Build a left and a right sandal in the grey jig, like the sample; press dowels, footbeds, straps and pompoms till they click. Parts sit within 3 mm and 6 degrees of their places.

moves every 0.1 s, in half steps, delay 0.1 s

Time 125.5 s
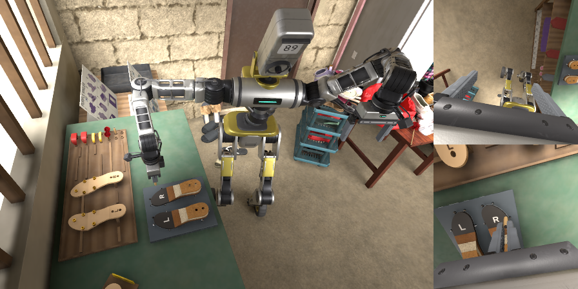C546 R454725409500600501470499595007e433663480 L625642400500600500400500495110e657607461

R591494441
R593492442
R594494445
R595496448e535498415
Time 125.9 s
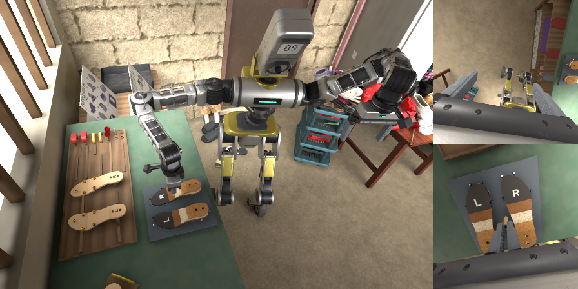C546 R475723396500600501470499595007e437666460 L625642400500600500400500495110e657607461

R593502451e542498418
R579508460
R556520475
R530518486498498499500
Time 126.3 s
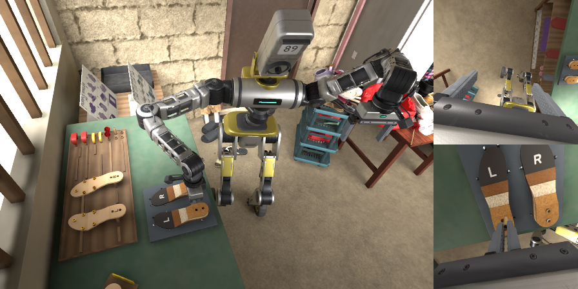C546 R494724386500600501470499595007e447667442 L625642400500600500400500495110e657607461

R509510496
R502502501
hold
R500500500
R500502500
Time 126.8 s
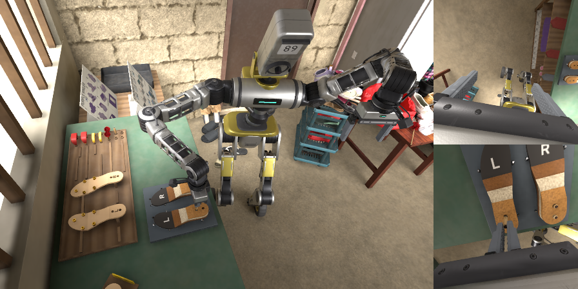C546 R496726385500600500470500595007e449668439 L625642400500600500400500495110e657607461

R500506500
R500510500
R500512500
R501514498
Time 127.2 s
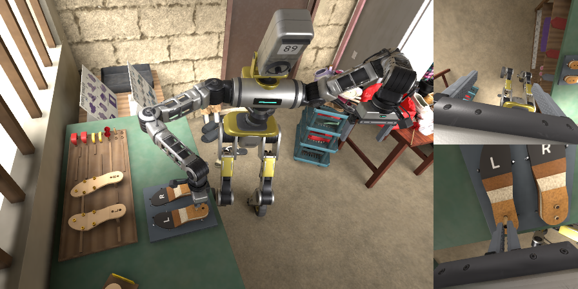C546 R496728385500600500470500595007e449668439 L625642400500600500400500495110e657607461

R500516500
R500514500
R500514500502500501500
hold
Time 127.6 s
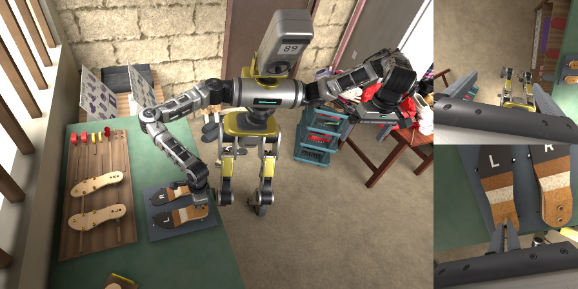C546 R496731385500600500470500595007e449669439 L625642400500600500400500495110e657607461

hold
hold
hold
R500508500
R499518502
